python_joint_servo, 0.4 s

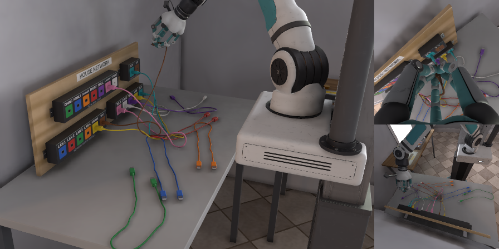R joints 47 37 81 43 41 106, 641 -455 307, 63 -1 -78, -78 2 -63, 9, tips 0 -11 142, 10 -4 142, 11 9 143, -11 8 143, -10 -4 142. Torso joints 731. Base. Camera -2 1071 707, 29 -86 -41, -94 -33 3
arm.servo_j([0.820, 0.638, 1.421, 0.759, 0.719, 1.854])
arm.gripper.move(0.009)
arm.move_thumb(0.000, -0.011, 0.142)
arm.move_index(0.010, -0.004, 0.142)
arm.move_middle(0.011, 0.009, 0.143)
arm.move_ring(-0.011, 0.008, 0.143)
arm.move_little(-0.010, -0.004, 0.142)
torso.move(0.731)
base.move(0.000, 0.000, 0.000)

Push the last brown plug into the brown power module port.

arm.servo_j([0.949, 0.907, 1.160, 1.014, 0.777, 1.572])
arm.gripper.move(0.006)
arm.move_thumb(0.000, 0.004, 0.132)
arm.move_index(-0.013, 0.004, 0.124)
arm.move_middle(-0.008, -0.011, 0.123)
arm.move_ring(0.008, -0.012, 0.123)
arm.move_little(0.013, 0.004, 0.124)
